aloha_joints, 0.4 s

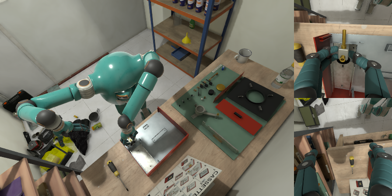R joints 117 108 -61 117 -60 110 123, 356 -368 216, 0 -1 -100, -18 98 -1, 126, tips 0 -75 146, 12 74 147, -12 74 147. L joints 152 23 -120 87 -40 50 172, 454 -114 55, 3 -13 -99, -25 96 -13, 23, tips 0 21 145, 12 -19 146, -12 -18 147. Torso joints 410. Base. Camera 819 -34 972, -54 13 -83, 42 90 -13
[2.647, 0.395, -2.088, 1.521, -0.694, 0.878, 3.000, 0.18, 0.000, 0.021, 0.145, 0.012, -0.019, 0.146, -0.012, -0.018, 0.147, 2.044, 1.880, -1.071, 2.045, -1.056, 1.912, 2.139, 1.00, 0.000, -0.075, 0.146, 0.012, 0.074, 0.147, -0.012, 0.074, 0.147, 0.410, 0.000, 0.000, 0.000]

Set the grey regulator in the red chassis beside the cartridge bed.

[2.645, 0.393, -2.089, 1.521, -0.695, 0.876, 3.001, 0.24, 0.000, 0.024, 0.145, 0.012, -0.023, 0.146, -0.012, -0.024, 0.147, 2.044, 1.880, -1.071, 2.045, -1.056, 1.913, 2.138, 1.00, 0.000, -0.075, 0.146, 0.012, 0.074, 0.147, -0.012, 0.074, 0.147, 0.410, 0.000, 0.000, 0.000]
